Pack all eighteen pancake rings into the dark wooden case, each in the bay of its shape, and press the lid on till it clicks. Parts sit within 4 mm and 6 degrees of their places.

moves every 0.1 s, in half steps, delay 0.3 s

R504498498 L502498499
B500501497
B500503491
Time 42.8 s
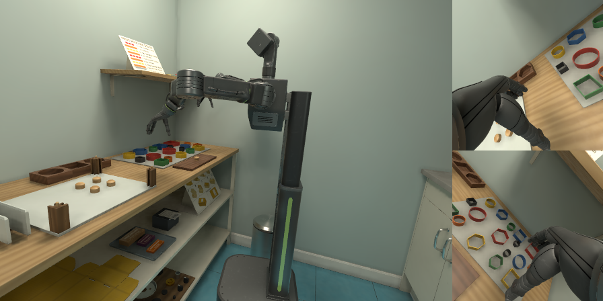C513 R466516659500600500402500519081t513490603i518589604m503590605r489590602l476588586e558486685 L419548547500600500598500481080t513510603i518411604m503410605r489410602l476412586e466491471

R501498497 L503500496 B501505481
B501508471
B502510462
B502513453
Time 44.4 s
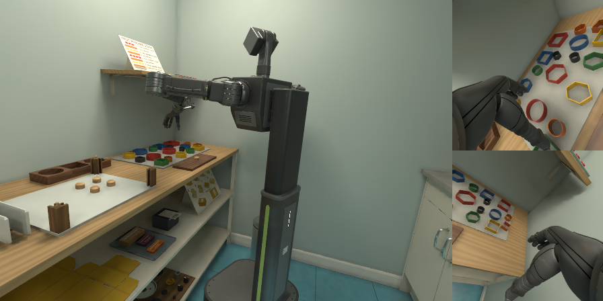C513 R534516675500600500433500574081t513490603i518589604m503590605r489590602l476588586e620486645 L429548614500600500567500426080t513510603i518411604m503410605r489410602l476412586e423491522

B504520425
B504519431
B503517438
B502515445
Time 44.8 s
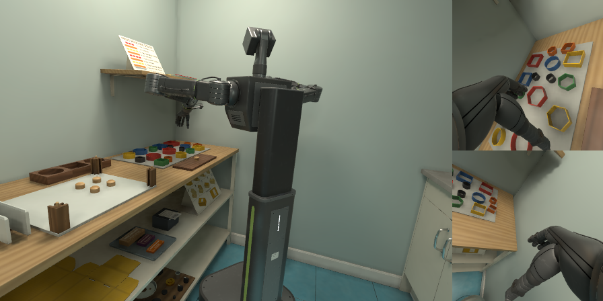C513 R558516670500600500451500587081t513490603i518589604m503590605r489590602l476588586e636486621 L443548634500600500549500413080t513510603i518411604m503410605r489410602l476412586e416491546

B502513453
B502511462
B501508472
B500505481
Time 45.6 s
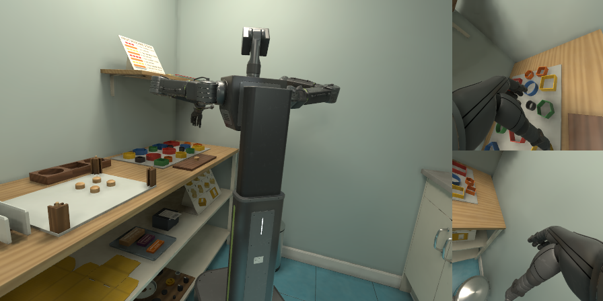C513 R578516662500600500469500595081t513490603i518589604m503590605r489590602l476588586e645486595 L457548649500600500531500405080t513510603i518411604m503410605r489410602l476412586e414491571

hold
hold
R498500496 L498500496
R500510496e499508503 L498510496e502510499
R500524496e499524503 L499524498e502526499
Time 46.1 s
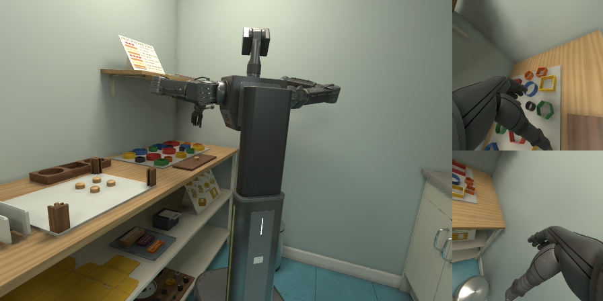C513 R578516662500600500469500595081t513490603i518589604m503590605r489590602l476588586e645486595 L457548649500600500531500405080t513510603i518411604m503410605r489410602l476412586e414491571

R499542498e499540503 L499544498e501544502
R499558498e499550503 L501558497e502556504
R499552498e498546501 L499554498e501552502
R498556496e500550500 L499556498e501554502
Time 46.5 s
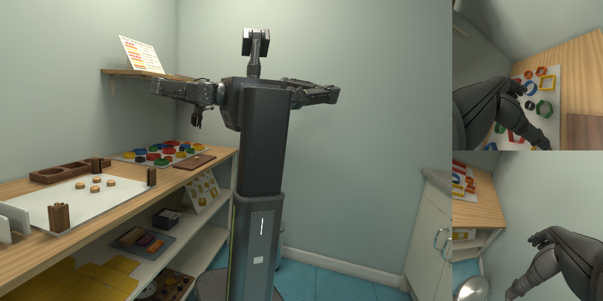C513 R578519662500600500469500595081t513490603i518589604m503590605r489590602l476588586e645489595 L457552649500600500531500405080t513510603i518411604m503410605r489410602l476412586e414494571

R498550496e498552501 L499552498e501554502
R498556496e499556503 L500554496e501558502
R499552498e499552503 L501552497e501554502
R501548497e498548501 L499548498e501550502
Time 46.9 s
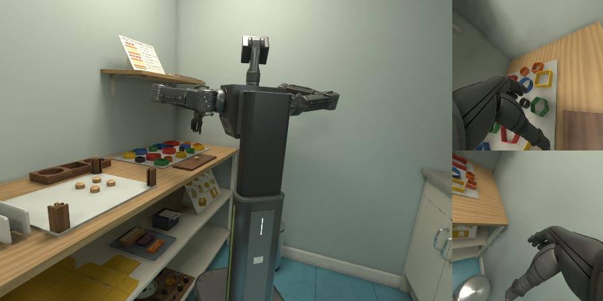C513 R578530662500600500469500595081t513490603i518589604m503590605r489590602l476588586e645498595 L457563649500600500531500405080t513510603i518411604m503410605r489410602l476412586e414504571

R501550497e498550501 L499552498e501554502
R500554496e498554501 L498554496e500558500
R498552496e499554503 L498552496e500558500
R498540496e497546504 L499540498e500548500
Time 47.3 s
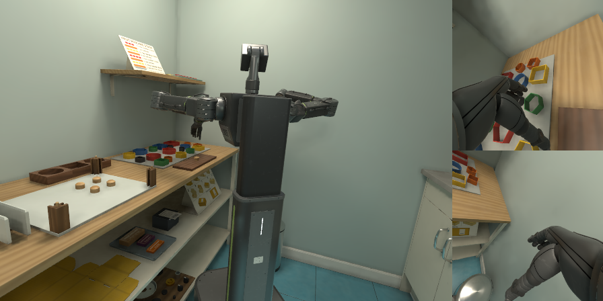C513 R578537662500600500469500595081t513490603i518589604m503590605r489590602l476588586e645506595 L457570649500600500531500405080t513510603i518411604m503410605r489410602l476412586e414512571

Re497530504 L499522498
hold
hold
hold
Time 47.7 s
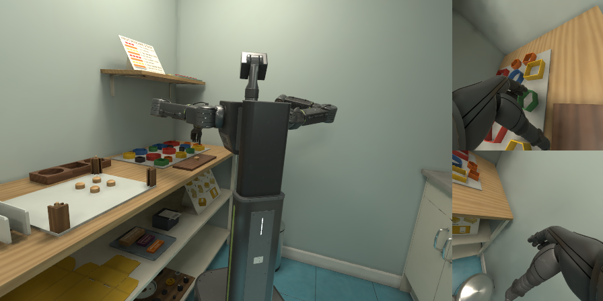C513 R578545662500600500469500595081t513490603i518589604m503590605r489590602l476588586e645515595 L457578649500600500531500405080t513510603i518411604m503410605r489410602l476412586e414520571

R499500498
hold
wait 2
Li501500500r500506501l500501500
Lm501500500r500528499l501515506
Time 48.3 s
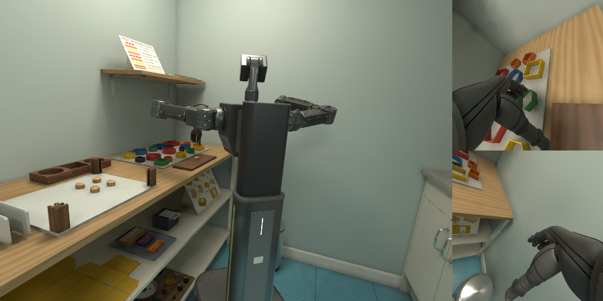C513 R578545662500600500469500595081t513490603i518589604m503590605r489590602l476588586e645515595 L457578649500600500531500405080t513510603i518411604m503410605r489410602l476412586e414521570

Li502500500r501552479l504541500
Lm502500500r502549457l506553479
Lr501529458l504539462
Lr500506474l502516464
Lr501500493l500501481
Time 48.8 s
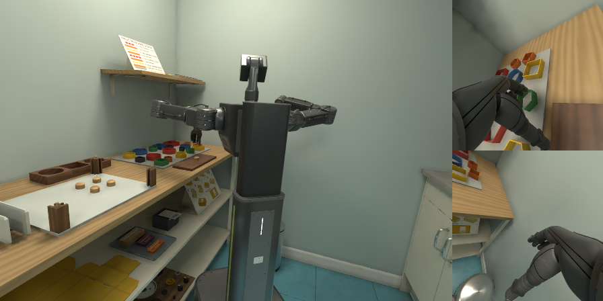C513 R578545662500600500469500595081t513490603i518589604m503590605r489590602l476588586e645515595 L457578649500600500531500405080t513510603i519411604m504410605r492450594l479440591e414521570

Lr500500498l501500496
R497498495 L495502503t500495501i500508501m500505500r500500497l500500498
R494500487 L480506514t500490501i500513501m500511500
R488500477 L460512531t500489501i500514501m500512500
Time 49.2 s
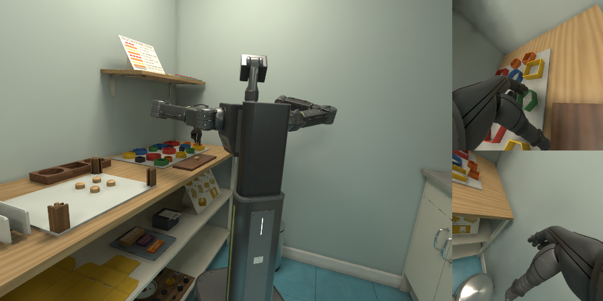C513 R578545662500600500469500595081t513490603i518589604m503590605r489590602l476588586e645515595 L457578649500600500531500405080t513511603i520411604m505410605r491467559l482467552e414521570

R482498464 L435518553t500487500i500510500m500512500
R477498453 L416522569503498501500t500495500i500504500m500505500
R474498448 L403526580t500495500i500503500m500505500e514518520
R473500446 L401528583t500495500i500502500e521518528
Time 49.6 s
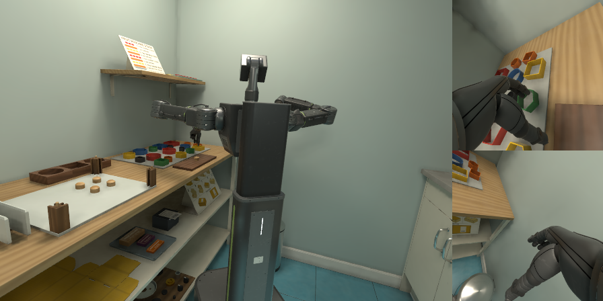C513 R577545660500600500469500595081t513490603i518589604m503590605r489590602l476588586e645516595 L454579652500600499531499405065t513501605i520425606m505421605r491466556l482467550e414522571

R474498448 L399528584t500498500i500501500m500502500e529518535
R476498452 L408526575503498501500t500497500i500501500m500501500
R481498462 L428520558t499500500i500499500m500501500
R487500473 L454514538t499500500
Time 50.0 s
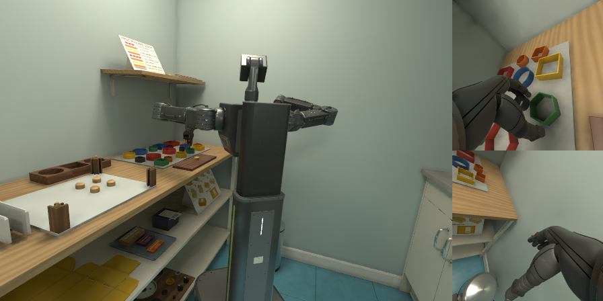C513 R572545651500600500469500595081t513490603i518589604m503590605r489590602l476588586e646516594 L436584667500600499532499405052t513493604i520429606m505427605r491466556l482467550e417525575

R495500485 L476506519t500501500
hold
L498498501503500501500
hold
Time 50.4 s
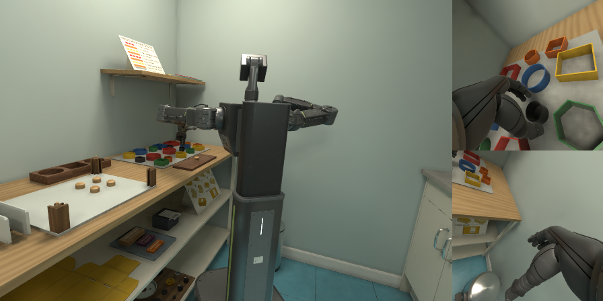C513 R570545646500600500469500595081t513490603i518589604m503590605r489590602l476588586e646516594 L427587675500600500532500405052t512493604i520428606m505428605r491466556l482467550e421528579

hold
hold
hold
R498498496 L500498496
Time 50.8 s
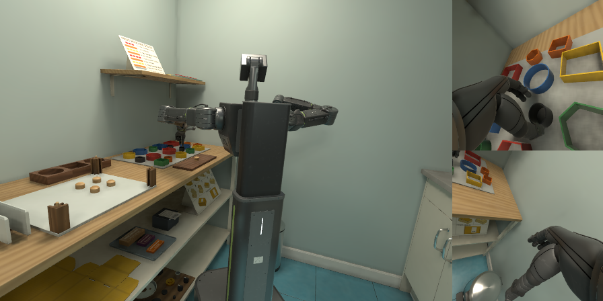C513 R570545646500600500469500595081t513490603i518589604m503590605r489590602l476588586e646516594 L427587675500600501532501405052t513493604i520428606m505428605r491466556l482467550e421528579

R499496494
hold
R500498496
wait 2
L501510497
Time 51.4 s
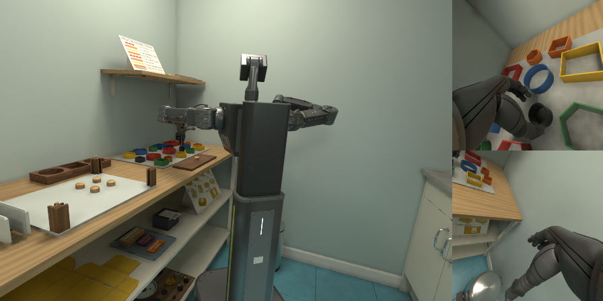C513 R570545646500600500469500595081t513490603i518589604m503590605r489590602l476588586e646516594 L427587675500600501532501405052t513493604i520428606m505428605r491466556l482467550e421528579

L503522496
L503528496
L501526497
hold
L501508497
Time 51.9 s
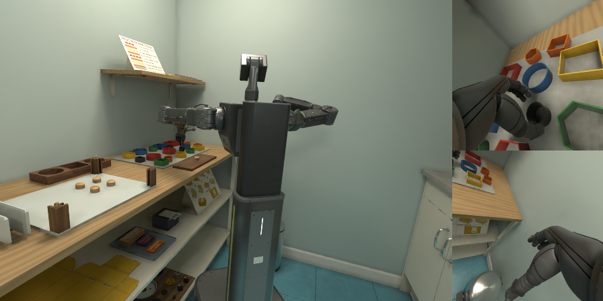C513 R570545646500600500469500595081t513490603i518589604m503590605r489590602l476588586e646516594 L427590675500600501532501405052t513493604i520428606m505428605r491466556l482467550e421529579

hold
hold
hold
Lt500497500i500502500m500503500
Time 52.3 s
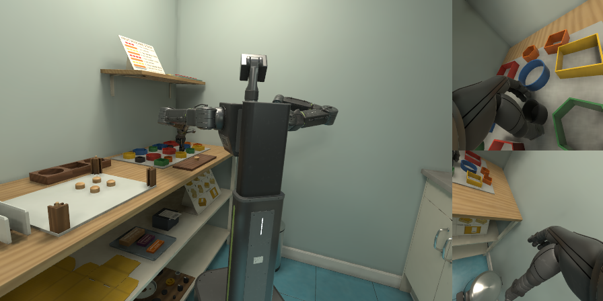C513 R570545646500600500469500595081t513490603i518589604m503590605r489590602l476588586e646516594 L427592675500600501532501405052t513493604i520428606m505428605r491466556l482467550e421531580

Lt500495500i500504500m500505500
Li500504500m500505500
Lt500495500i500505500m500505500
Lt500496500i500505500m500505500
Lt500496500i500505500m500505500
Lt500496500i500505500m500505500
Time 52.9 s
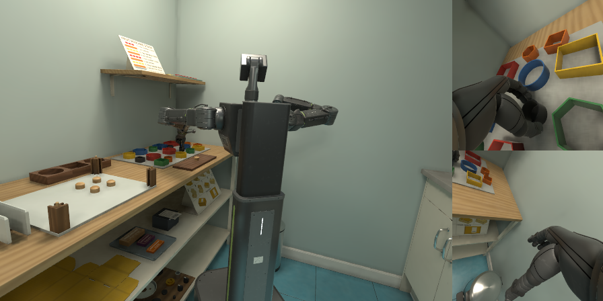C513 R570545646500600500469500595081t513490603i518589604m503590605r489590602l476588586e646516594 L427592675500600501532501405043t513489605i520432606m505433605r491466556l482467550e421531580

Lt500501500i500505500m500501500
Li500506500
L499500498t500499500i500501500m500501500
Lt500491499i500502499m500504499r500500499l501500499
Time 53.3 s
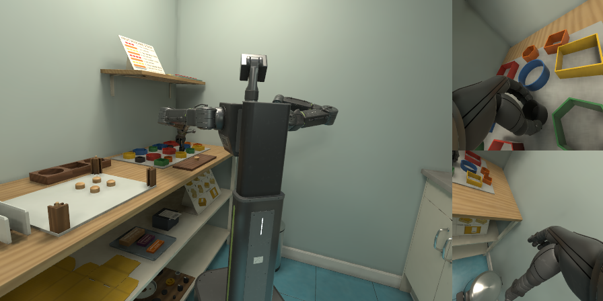C513 R570545646500600500469500595081t513490603i518589604m503590605r489590602l476588586e646516594 L427592675500600501532501405037t513487605i520438606m505437606r491466556l482467550e421531580

Lt501486498i500503499m500506498r500500497l501500498
L499496498t501488498
L499484498i499505499l501500498
L499470498r500500498l501500498
L500452496i499506499m500506499r500500498
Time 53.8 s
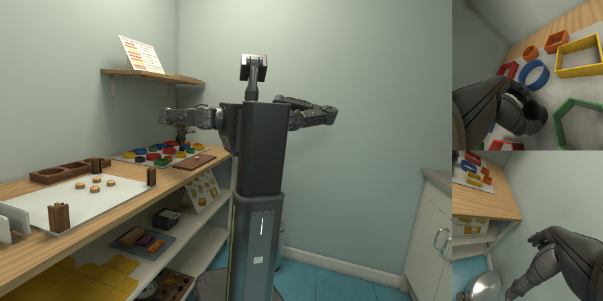C513 R570545646500600500469500595081t513490603i518589604m503590605r489590602l476588586e646516594 L427592675500600501532501405034t513485604i520439605m505438605r491467554l482467549e421531580

L498442492t501489498r500500498l500500498
L487448478500496500500r500500498l500500498
Re498498501 L471462456500490500500t501488498m500506498r500500498e469474464
L445476422500484500500r500500498l500499498e448474432
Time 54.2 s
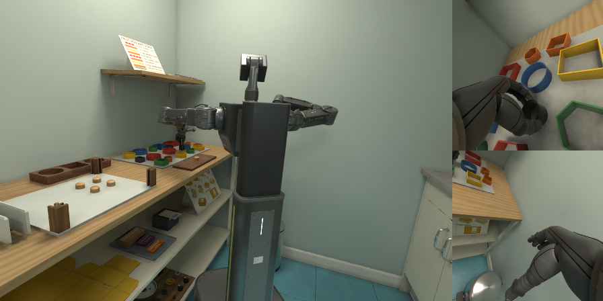C513 R570545646500600500469500595081t513490603i518589604m503590605r489590602l476588586e646516594 L427587675500600501532501405034t513485604i520439605m505438605r492467552l483467547e420528579

L423482391500478500500t501486498i499506499m500507498r500499498
L408484369500474500500i499507499
L403486360499472498500l500499499
L402490357499470498500r500499499
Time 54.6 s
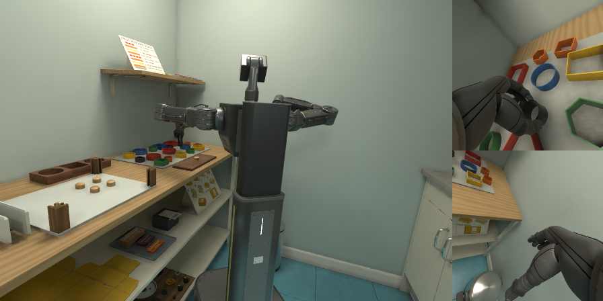C513 R570545646500600500469500595081t513490603i518589604m503590605r489590602l476588586e646516594 L420581665499600502539502408034t513485604i520439605m505438605r492467549l482466544e413524569

L403490359497470499500l500499499
L401490360498470501500e468498369
L401488360498470501500
L403488359497470499500r500499499
